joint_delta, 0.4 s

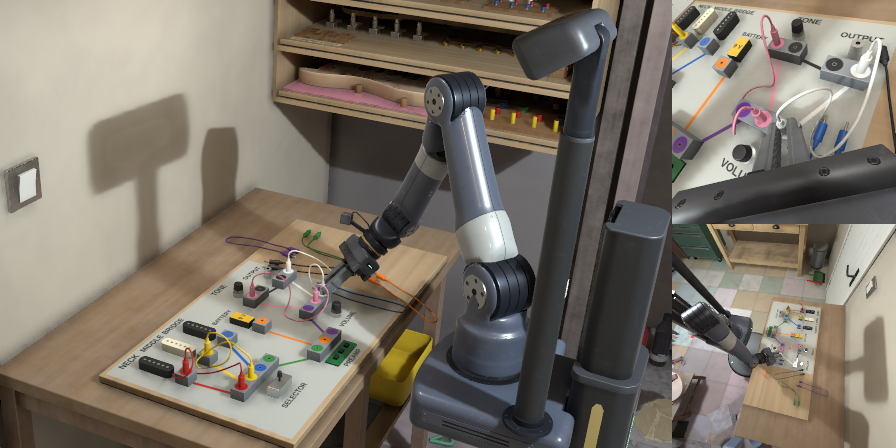R joints 34 37 115 77 45 -140, 455 -80 59, 55 46 -70, 65 -76 1, 10. Torso joints 508. Base. Camera -273 1505 1035, 37 -82 -43, -90 -43 5

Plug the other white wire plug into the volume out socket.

R498502499496495504515 B500500500
